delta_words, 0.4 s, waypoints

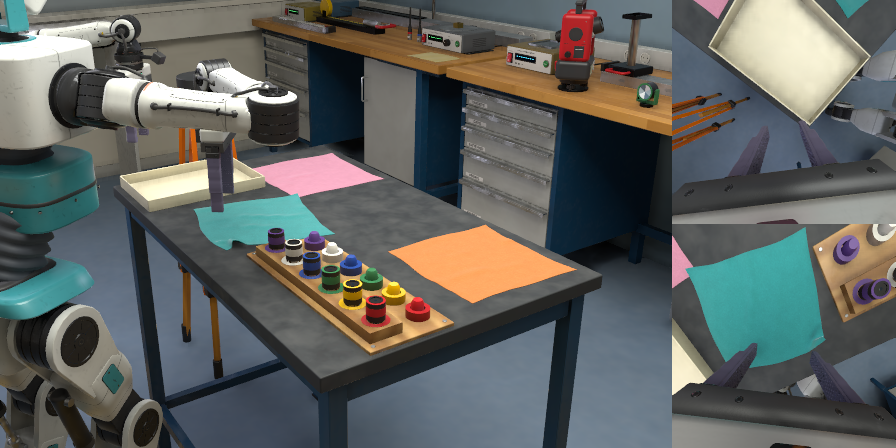R -249 575 1533, -1 100 1, -7 1 -100, 98. L -507 534 1884, 0 100 0, -20 0 -98, 56. Base. Camera 628, -1 39 92, 100 2 0

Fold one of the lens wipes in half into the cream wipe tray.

R right 27 near 10 cw 18 close 16 L right 4 down 10 away 4 cw 6 close 3 B500500500
